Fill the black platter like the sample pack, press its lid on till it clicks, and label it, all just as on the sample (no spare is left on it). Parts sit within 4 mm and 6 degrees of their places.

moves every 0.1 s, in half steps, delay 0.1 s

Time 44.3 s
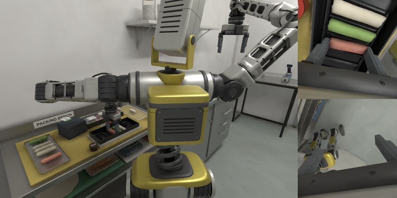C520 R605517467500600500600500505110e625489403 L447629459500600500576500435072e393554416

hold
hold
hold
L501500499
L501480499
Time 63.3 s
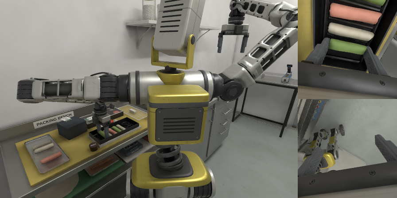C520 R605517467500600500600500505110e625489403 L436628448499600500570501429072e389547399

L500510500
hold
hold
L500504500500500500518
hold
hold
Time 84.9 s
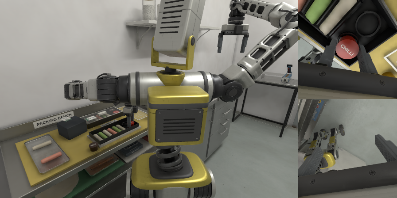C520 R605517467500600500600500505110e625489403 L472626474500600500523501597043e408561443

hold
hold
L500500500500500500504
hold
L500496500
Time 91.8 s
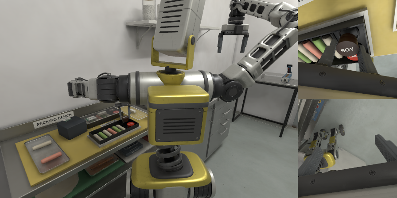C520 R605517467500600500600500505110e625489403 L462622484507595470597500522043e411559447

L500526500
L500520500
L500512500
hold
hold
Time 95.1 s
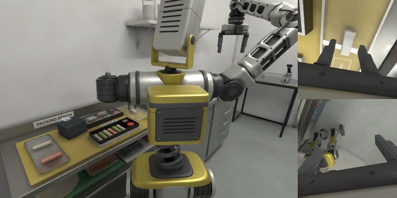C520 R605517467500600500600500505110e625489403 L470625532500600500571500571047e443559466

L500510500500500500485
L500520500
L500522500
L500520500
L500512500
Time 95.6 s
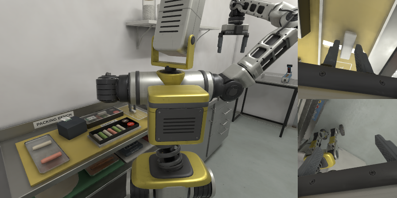C520 R605517467500600500600500505110e625489403 L470629532500600500571500570032e444560466

hold
hold
L500500500500500500494
hold
hold
L500500500500500500494
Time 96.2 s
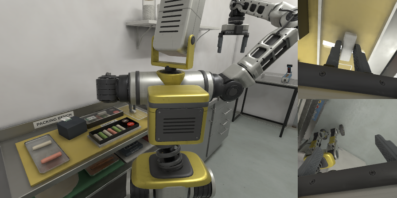C520 R605517467500600500600500505110e625489403 L470630532500600500571500570026e445561466

hold
L500500500500500500494
hold
hold
L500498500
L500484500
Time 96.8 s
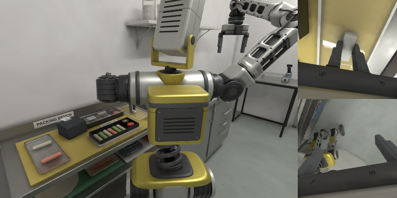C520 R605517467500600500600500505110e625489403 L470630532500600500571500570021e445561466

L499464499
L498446493501504499500
L495438482500512500500
L488452460500526500500
L482476436500542500500
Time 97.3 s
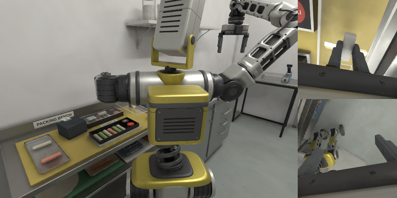C520 R605517467500600500600500505110e625489403 L469618529500600501576500565021e439556465

L478490425500548500500
L480494423497548500500
L480498423497550500500
L480502423497550500500
L478502425499550499500
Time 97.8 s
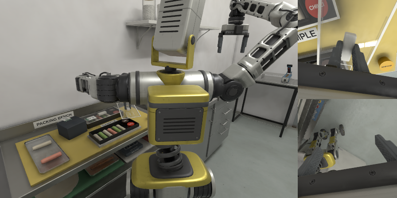C520 R605517467500600500600500505110e625489403 L463615509500600501597500525021e419554454

L480504426500550500500
L481504425499548501500
L481504425497548500500
L478506425499548499500
L478506425500548500500e464486450
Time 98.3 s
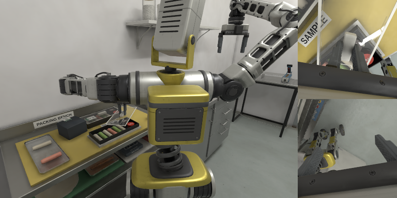C520 R605517467500600500600500505110e625489403 L457616488500600501598500478021e405553441

L480506426500548500500e467488447
L481508427497548500500
L482510433497544500500
L484510443500538500500
L489510458500528500500
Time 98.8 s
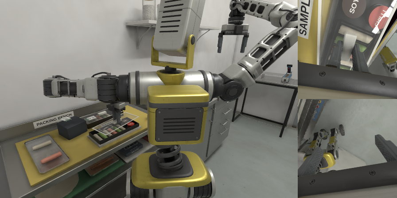C520 R605517467500600500600500505110e625489403 L452618468500600500578500438021e396551426

L493512472500518500500
L496508486
hold
L500500500499500501500
hold
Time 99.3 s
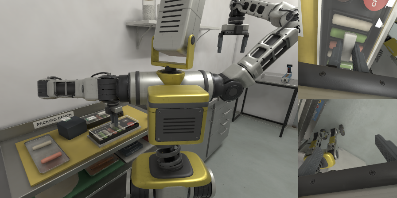C520 R605517467500600500600500505110e625489403 L450620463501600501571500429021e394551420

L500500500500500500500
hold
L500502500
L499506501
L499508501
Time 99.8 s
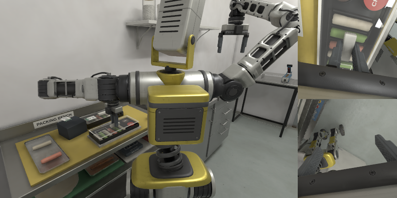C520 R605517467500600500600500505110e625489403 L450621463500600500570500429021e394551420

L500510500
L500510500
L500510500
L500514500
L500524500
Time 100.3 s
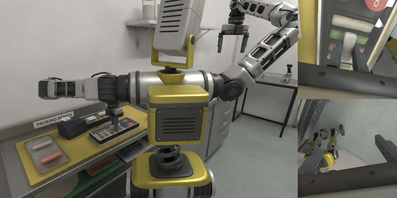C520 R605517467500600500600500505110e625489403 L450623463500600501570500429021e394552420

L499534499
L499538499
L499538499
L499536499
L499526499
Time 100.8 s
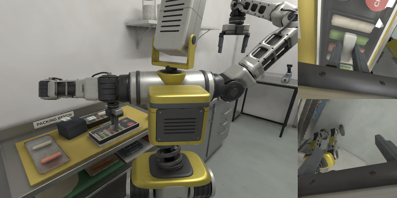C520 R605518466500600500600500505110e625489403 L450623463500600501571501429022e394552421

L499514499
L499506499
L499498499
L500494500
L500490500
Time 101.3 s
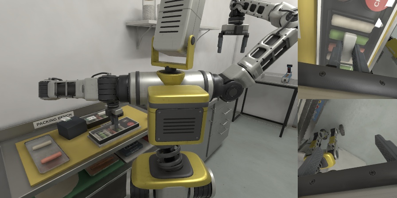C520 R605518467500600500600500505110e625489403 L450623463501600500571500429022e394553420

hold
hold
hold
L500502500
L500506500
L500506500
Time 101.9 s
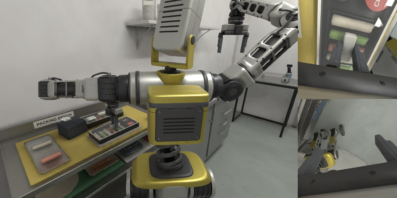C520 R605517467500600500600500505110e625489403 L450622463500600500571500429021e394552420

L500504500
hold
hold
L500502500500500500519
hold
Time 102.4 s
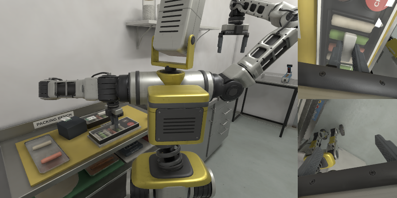C520 R605517467500600500600500505110e625489403 L450623463500600500571500429022e394552420

hold
hold
L499490499
L496468499
L473454503499500499500
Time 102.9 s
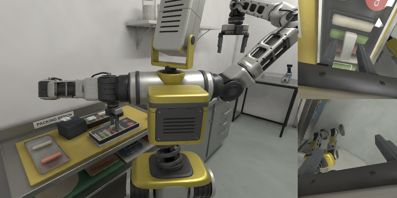C520 R605517467500600500600500505110e625489403 L450621463500600500571500429040e394552420

L437458508494496495500
L407466511491494492500
L395472514491492489500
L389476514491492489500
L387480513490494491500
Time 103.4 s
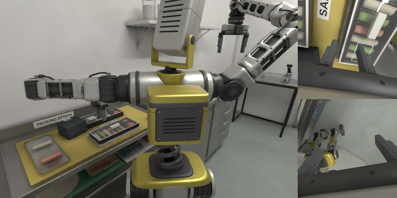C520 R605517467500600500600500505110e625489403 L428611465508600494574490433040e390547408

L389482514491494489500
L388486515491492489500
L388488515491492489500
L389488514491494489500
L392490514491494492500e505500542
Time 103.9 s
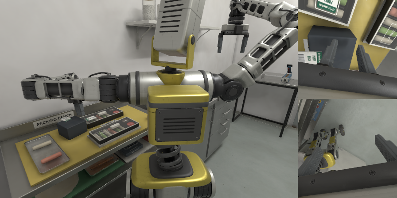C520 R605517467500600500600500505110e625489403 L397607469520597486576476440040e390546405

L397494513493494493500e509500553
L412496513493494493500e514500563
L430502510494496495500e518506561
L455506508497498497500
L480506504
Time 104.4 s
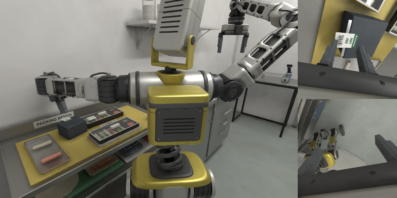C520 R605517467500600500600500505110e625489403 L373605472529594481577466446040e393547420

hold
hold
hold
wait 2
L499500501
hold
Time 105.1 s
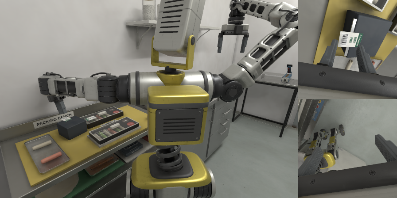C520 R605517467500600500600500505110e625489403 L372606473528594481577466446040e394547423

hold
hold
L503512497500500500503
L505526497
L507532495
L508532494
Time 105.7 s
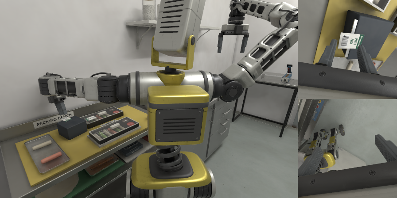C520 R605517467500600500600500505110e625489403 L372609473528594481577466446043e394548422

L508526494
L507518495
L505510497
L504502498
hold
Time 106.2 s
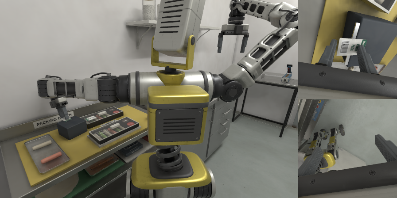C520 R605517467500600500600500505110e625489403 L374615471528594481577466446043e394550420

hold
L500492500
L500486500
L500486500
L501488499
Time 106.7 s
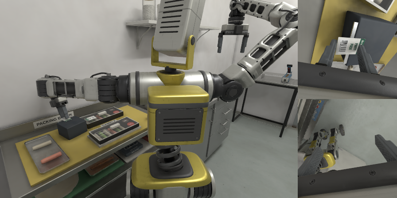C520 R605517467500600500600500505110e625489403 L375613471528594481577466446043e393549420

L503488497
L504488498
L503490500
L501494499
hold
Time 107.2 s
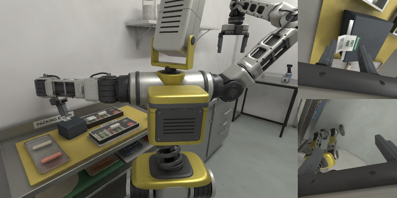C520 R605517467500600500600500505110e625489403 L375610471528594481577466446043e393548418

hold
hold
L499500501500500500497
L497502503
hold
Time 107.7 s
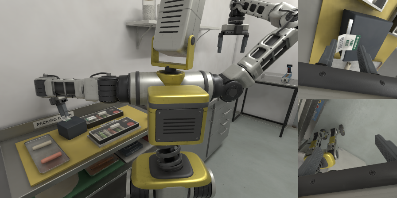C520 R605517467500600500600500505110e625489403 L375610471528594481577466446042e393548418

L499502501500500500497
hold
L499500501500500500497
L497500503
L497502503500500500497
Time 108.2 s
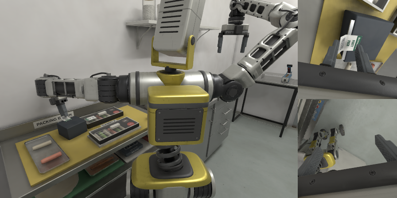C520 R605517467500600500600500505110e625489403 L375610471528594481577466446034e393548419

hold
L497500500500500500497
L497500500
L499502501500500500497
L499502501
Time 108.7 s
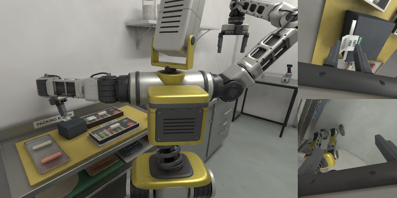C520 R605517467500600500600500505110e625489403 L374610472528594481577466446028e393549420

hold
hold
L500500500500500500475
hold
hold
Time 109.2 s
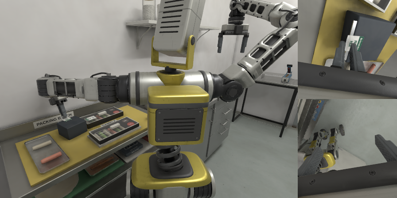C520 R605517467500600500600500505110e625489403 L374611472528594481577466446001e394549420

hold
L500498500
L499486501
L499468501
L500448500
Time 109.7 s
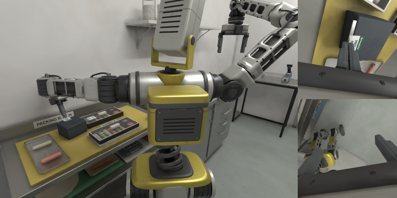C520 R605517467500600500600500505110e625489403 L374609472528594480577466446000e394548420

L504436496497502500500
L523438489496518496500
L547450483495536493500
L561472476491546492500
L564492473488548492500
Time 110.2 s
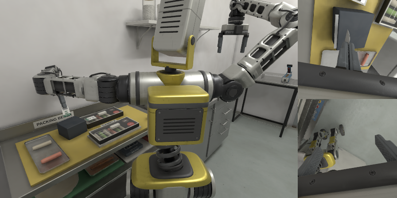C520 R605517467500600500600500505110e625489403 L379594470527593475568463437000e392545417

L564506473488548492500
L564512473488550492500
L564516473490550494500e497498500
L562518475488548495500e498494506
L561518476487548497500e501496514
